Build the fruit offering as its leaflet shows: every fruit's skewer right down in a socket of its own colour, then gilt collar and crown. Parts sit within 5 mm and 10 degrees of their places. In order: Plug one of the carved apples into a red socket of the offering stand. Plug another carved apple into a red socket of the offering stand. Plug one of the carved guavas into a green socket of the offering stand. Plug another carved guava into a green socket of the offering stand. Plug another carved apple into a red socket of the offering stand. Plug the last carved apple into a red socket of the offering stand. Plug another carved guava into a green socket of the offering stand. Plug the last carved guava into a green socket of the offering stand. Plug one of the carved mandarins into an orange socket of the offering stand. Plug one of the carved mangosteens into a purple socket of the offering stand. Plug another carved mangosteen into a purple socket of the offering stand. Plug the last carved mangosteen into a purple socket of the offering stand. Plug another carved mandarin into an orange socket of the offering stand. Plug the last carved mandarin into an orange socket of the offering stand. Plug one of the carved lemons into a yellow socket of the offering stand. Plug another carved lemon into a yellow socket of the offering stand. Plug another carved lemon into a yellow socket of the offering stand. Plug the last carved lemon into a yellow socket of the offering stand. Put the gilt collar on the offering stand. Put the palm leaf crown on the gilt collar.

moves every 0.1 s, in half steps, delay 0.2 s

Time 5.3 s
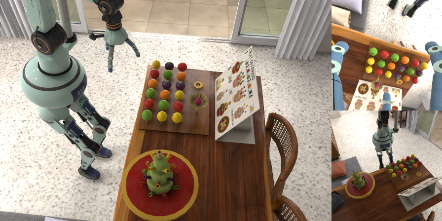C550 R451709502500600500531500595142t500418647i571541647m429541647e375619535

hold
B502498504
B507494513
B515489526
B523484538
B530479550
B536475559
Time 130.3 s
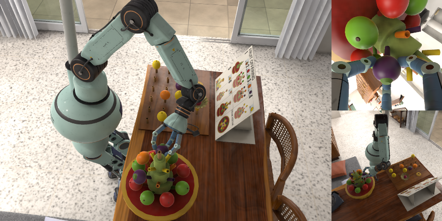C550 R499746410455558433475419447043t500470646i525516645m474515646e478641477

Rt500499500i501500500m499500500
Rt500497500i503502500m498501500
Rt500495500i504502500m496502500
Rt500492500i507504500m494504500
Ri506503501
hold
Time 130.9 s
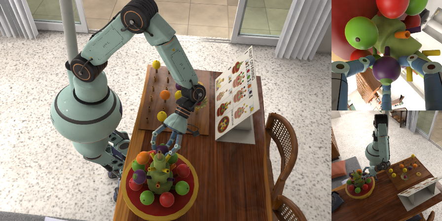C550 R499746409455558433475419447052t500466646i529517646m470517647e478641477

R502498501
R507490511i501500500
R514484521
R517480529500498503500
R519482536502498504500
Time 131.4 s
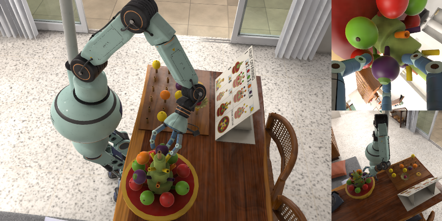C550 R500745411455559433475419447063t500461646i534520647m466520647e478641478

R522492556508494506500
R522506577514488511500
R522514597520480519500
R523518611525474526500
R524522620528472525500
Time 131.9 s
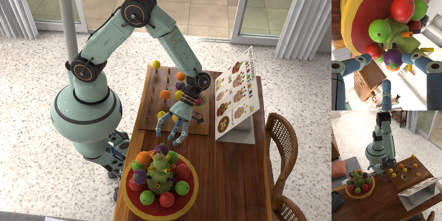C550 R505743427456560433485422439063t500461646i534520647m466520647e478639487

R523524621528472525500
R520524622528472525500
R520524622527470524500
R520524622525472523500
R520526622525472523500
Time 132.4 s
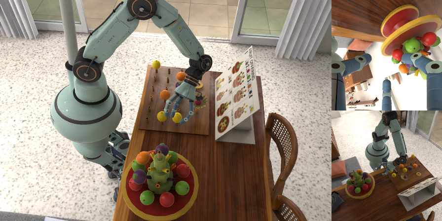C550 R511749459458565437521439423063t500461646i534520647m466520647e481641500

R520528622525472520500
R520530622525474520500
R521532620523474519500
R522532619522474518500
R522532619520476516500
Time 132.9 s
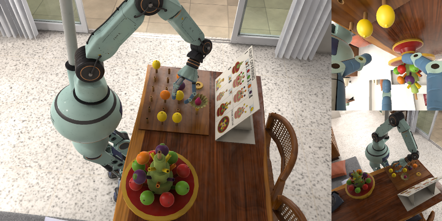C550 R516756492461570440552464423063t500461646i534520647m466520647e485648515

R524534620520476516500
R525534618520474516500
R526534617519474515500
R526536614517476514500
R526536608516480513500
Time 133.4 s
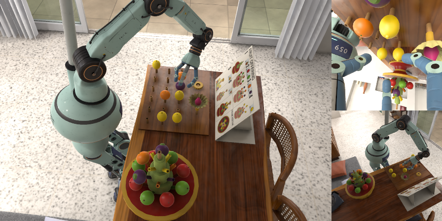C550 R521765525464574444574486434063t500461646i534520647m466520647e489660531

R521532589512484510500
R514526563508490506500
R506518531506494502500
R501512508
R500506497
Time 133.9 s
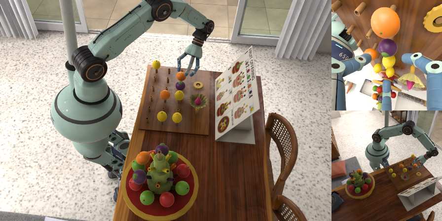C550 R526773548465576446584500445063t500461646i534520647m466520647e491673541

hold
hold
hold
R493512492
R488526483
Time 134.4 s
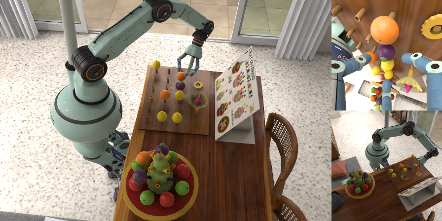C550 R526774548465577447584501446063t500461646i534520647m466520647e491673541

R485536475
R483542471
R481542472
R482536475
R487526481
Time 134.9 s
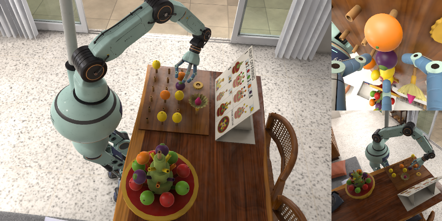C550 R522783541465577447584501446063t500461646i534520647m466520647e493674540

R491518485
R496510492
hold
hold
hold
